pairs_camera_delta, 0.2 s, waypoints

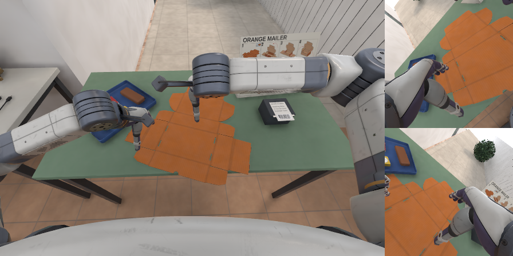R 10 -80 513, -1 53 85, -8 -85 53, 96, tips 15 -12 123, 21 106 124, 4 106 125, -13 107 122, -28 104 102. L -166 19 539, 0 66 75, -20 74 -65, 96, tips 15 12 123, 21 -106 124, 4 -106 125, -13 -107 122, -28 -104 102. Base. Head 0 55. Camera 1401, 0 -58 -82

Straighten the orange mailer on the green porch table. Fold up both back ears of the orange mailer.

R: position x=+35 y=+39 z=+23 rotation rx=+1.0 ry=-1.2 rz=-1.6 | L: position x=+18 y=+34 z=+35 rotation rx=+3.5 ry=+2.8 rz=+2.3
